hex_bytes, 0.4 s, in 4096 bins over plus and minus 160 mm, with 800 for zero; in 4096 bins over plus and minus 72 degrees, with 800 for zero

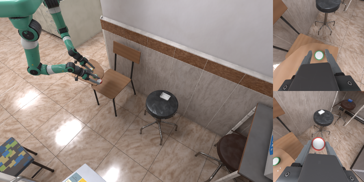R -336 986 887, 68 72 9, 14 -1 -99, 49. L -450 1098 1135, 57 82 -7, -10 -1 -99, 46. Base. Camera 1880, -1 79 62, 100 2 0

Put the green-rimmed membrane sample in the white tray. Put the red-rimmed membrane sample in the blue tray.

8008008008008008006926E57F59247F975780D000800800800
